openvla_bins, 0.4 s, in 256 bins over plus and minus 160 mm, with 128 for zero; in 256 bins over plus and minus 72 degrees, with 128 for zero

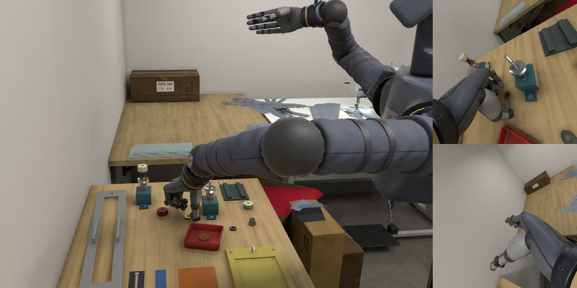R 117 -367 1299, -97 22 -14, -20 -29 94, 96, tips 15 -12 123, 21 106 124, 4 106 125, -13 107 122, -28 104 102. L -73 180 1108, -4 93 37, 52 33 -79, 19, tips 17 -23 106, 17 -71 108, 6 -44 74, -10 -40 66, -22 -39 59. Base. Camera 545, 1 -94 -33

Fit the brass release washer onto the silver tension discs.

128 128 128 128 128 128 255 128 128 128 128 128 128 128 128 128 128 128 128 128 128 128 128 134 130 128 128 128 30 128 124 128 129 134 128 128 128 128 128 128 128 128 128 128 128 128 128
